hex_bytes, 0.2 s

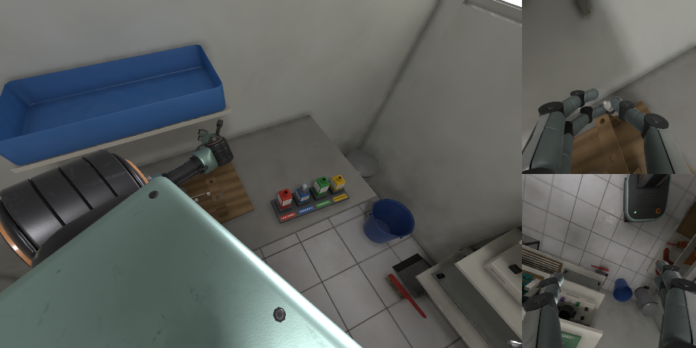R 516 507 -84, 0 100 0, -77 0 64, 126, tips 0 -75 146, 12 74 147, -12 74 147. L -197 635 622, -30 54 79, 89 46 3, 10, tips 0 11 146, 12 -23 146, -12 -11 144. Base. Head 40 55. Camera 875, 0 82 57, 100 0 0

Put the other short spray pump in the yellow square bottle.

8017FC801800800800000800800800800800800800800800843A546D35CA7F392DFFF800800800800800800800800800800800800800800
